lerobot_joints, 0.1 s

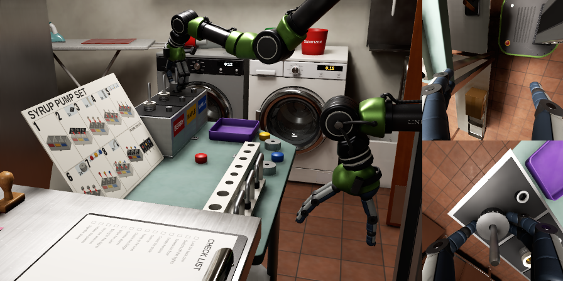R joints 21 39 66 -12 -67 -161, 699 -483 962, -1 0 -100, -78 63 1, 46, tips 0 -33 145, 12 31 146, -12 31 146. L joints -4 -53 138 1 -110 2, 130 218 846, 25 0 -97, -97 3 -25, 126, tips 0 75 145, 12 -74 147, -12 -74 147. Torso joints 661. Base. Camera 181 1076 1340, 23 -91 -34, -97 -24 -1
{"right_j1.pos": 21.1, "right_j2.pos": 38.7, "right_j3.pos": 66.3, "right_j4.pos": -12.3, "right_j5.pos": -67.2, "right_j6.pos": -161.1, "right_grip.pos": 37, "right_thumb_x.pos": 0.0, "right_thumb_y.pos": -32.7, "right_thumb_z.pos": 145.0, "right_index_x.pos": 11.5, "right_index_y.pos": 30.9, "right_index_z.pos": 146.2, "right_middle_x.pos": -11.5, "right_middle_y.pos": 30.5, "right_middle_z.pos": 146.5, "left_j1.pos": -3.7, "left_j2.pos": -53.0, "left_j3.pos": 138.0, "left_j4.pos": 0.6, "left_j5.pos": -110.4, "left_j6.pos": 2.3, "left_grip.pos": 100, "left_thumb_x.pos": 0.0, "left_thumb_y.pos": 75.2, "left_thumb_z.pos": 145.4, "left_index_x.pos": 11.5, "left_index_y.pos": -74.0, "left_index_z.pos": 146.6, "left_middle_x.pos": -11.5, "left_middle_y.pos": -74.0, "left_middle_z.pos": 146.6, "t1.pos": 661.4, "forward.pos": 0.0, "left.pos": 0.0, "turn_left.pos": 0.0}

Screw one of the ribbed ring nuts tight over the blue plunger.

{"right_j1.pos": 19.8, "right_j2.pos": 39.9, "right_j3.pos": 63.9, "right_j4.pos": -21.3, "right_j5.pos": -70.0, "right_j6.pos": -146.7, "right_grip.pos": 22, "right_thumb_x.pos": 0.0, "right_thumb_y.pos": 1.9, "right_thumb_z.pos": 130.9, "right_index_x.pos": 11.5, "right_index_y.pos": 3.7, "right_index_z.pos": 137.7, "right_middle_x.pos": -11.5, "right_middle_y.pos": 4.0, "right_middle_z.pos": 137.9, "left_j1.pos": -3.6, "left_j2.pos": -53.0, "left_j3.pos": 138.0, "left_j4.pos": 0.6, "left_j5.pos": -110.3, "left_j6.pos": 2.3, "left_grip.pos": 100, "left_thumb_x.pos": 0.0, "left_thumb_y.pos": 75.2, "left_thumb_z.pos": 145.4, "left_index_x.pos": 11.5, "left_index_y.pos": -74.1, "left_index_z.pos": 146.5, "left_middle_x.pos": -11.5, "left_middle_y.pos": -74.1, "left_middle_z.pos": 146.5, "t1.pos": 661.4, "forward.pos": 0.0, "left.pos": 0.1, "turn_left.pos": 0.0}
